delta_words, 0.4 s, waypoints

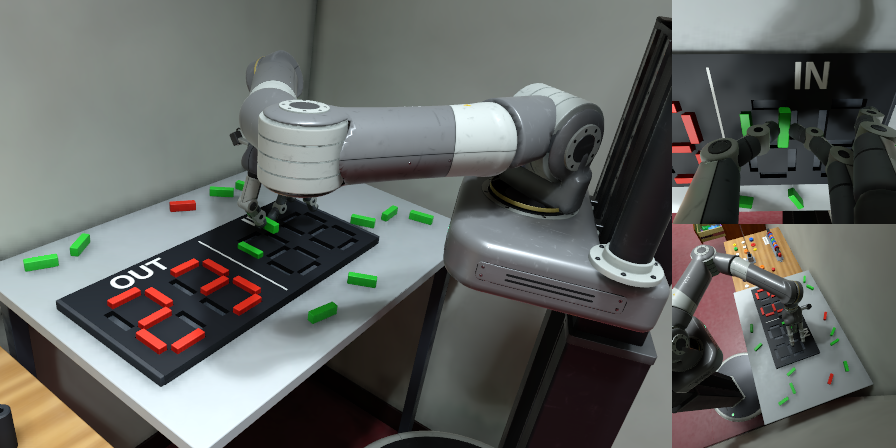R -75 569 1049, 0 100 2, 64 -2 77, 10, tips 0 -18 175, 30 103 173, 0 16 178, -30 106 171. Camera 1439, 5 48 88, 99 -11 0

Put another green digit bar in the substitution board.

R right 22 down 12 away 5 ccw 3 tipright 1 close 10t500511496i500505496m500484494r500500500
